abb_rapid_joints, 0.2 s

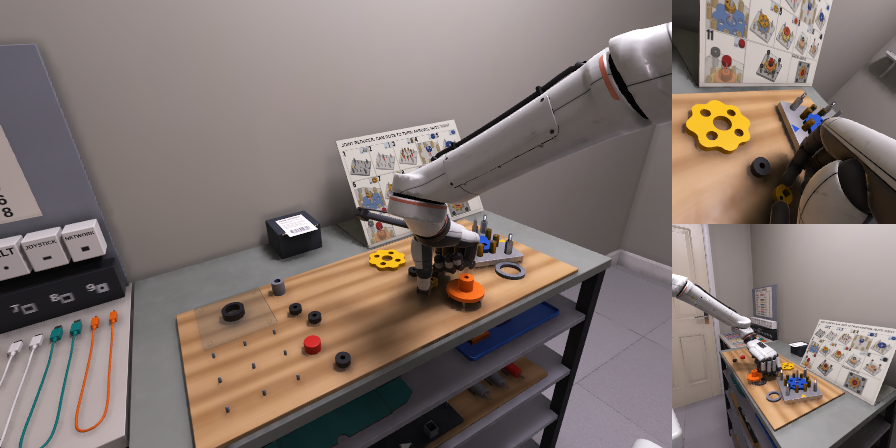R joints 0 7 118 -66 64 87, 556 -130 808, 1 -4 -100, 26 -97 4, 10, tips 24 42 154, 25 85 156, 9 62 99, -14 57 89, -30 57 80. Torso joints 332. Base. Camera 187 414 1257, 71 -56 -42, -65 -76 -8
MoveAbsJ [-0.3,6.8,118.4,-65.8,64.2,86.9], vmax, fine, tool0;
g_MoveTo 9.8;
Set_thumb [24.5,42.1,154.4];
Set_index [25.3,84.6,156.1];
Set_middle [9.2,61.7,98.9];
Set_ring [-13.9,57.3,88.8];
Set_little [-29.8,56.6,79.5];
Set_torso [331.8];
Set_base [0.0,0.0,0.0];

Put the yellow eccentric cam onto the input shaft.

MoveAbsJ [-0.5,5.8,117.7,-65.4,65.4,84.8], vmax, fine, tool0;
g_MoveTo 0.0;
Set_thumb [24.5,46.0,153.3];
Set_index [25.8,81.7,155.1];
Set_middle [9.2,61.7,94.9];
Set_ring [-13.9,57.7,84.8];
Set_little [-29.2,57.2,76.5];
Set_base [-0.1,0.0,0.0];
